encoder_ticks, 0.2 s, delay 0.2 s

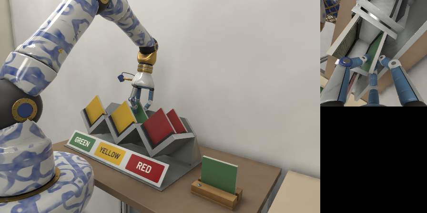R joints -17 35 6 83 -2 75 10, 496 176 162, -21 -5 -98, 95 22 -22, 2, tips 0 -16 145, 5 3 145, -5 3 145. Torso joints 508. Base. Camera -1 -549 381, 62 75 -22, 77 -64 2
1858,2441,2121,2996,2030,2897,2161,2,0,-16,145,5,3,145,-5,3,145,508,0,0,2048

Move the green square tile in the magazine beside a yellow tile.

1845,2434,2125,2878,2033,3021,2174,39,0,14,125,-30,-17,108,30,-18,108,508,0,0,2048
